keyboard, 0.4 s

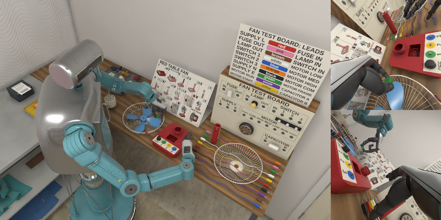R 161 1189 903, 30 70 64, -11 -65 76, 96, tips 15 -12 123, 21 106 124, 4 106 125. L -17 1182 1117, -14 99 -5, -96 -15 -22, 8, tips 15 -30 124, 15 -61 125, 7 -45 63. Base. Camera 1281, 2 71 70, 100 -2 0

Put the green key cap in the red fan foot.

L> d23 f5 s74 e11 l4 x8
